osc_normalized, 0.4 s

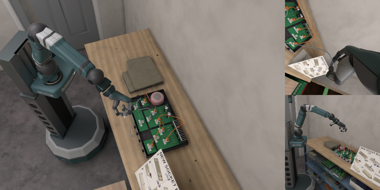R 652 -226 420, 28 -64 -71, 91 41 -1, 2, tips 18 34 106, 20 57 108, 7 45 63. Base. Camera 890 -706 1410, -16 53 -83, 96 30 0

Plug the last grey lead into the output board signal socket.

[0.000, 0.000, 0.000, 0.000, 0.000, 0.000, 1.00, 0.000, 0.000, 0.000, 0.000, 0.000, 0.000, 0.000, 0.000, 0.000, 0.000, 0.000, 0.000]
